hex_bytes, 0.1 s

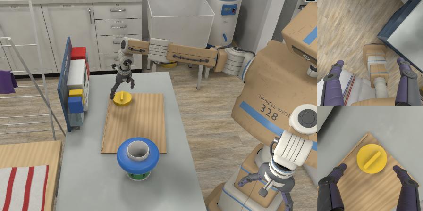R -156 949 1133, -12 98 14, 72 -1 69, 115, tips 0 -66 146, 0 65 147. L 333 741 416, 0 100 0, -74 0 67, 126, tips 0 75 146, 0 -74 147. Base. Camera 1911, 2 68 74, 100 -4 0

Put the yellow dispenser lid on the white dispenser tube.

81381181280280081014F800800800800800800800800800800800800000800800800800800800800800800
